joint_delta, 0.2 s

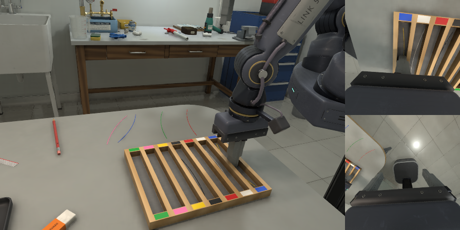R joints -27 38 15 81 -25 77 50, 445 31 1078, 0 0 -100, 0 -100 0, 110. L joints 40 31 -4 112 -30 26 -67, 325 448 817, 0 0 -100, 76 65 0, 0. Torso joints 539. Camera 336 927 1162, 25 -85 -47, -94 -32 8

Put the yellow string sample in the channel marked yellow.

L498500497504497495503500
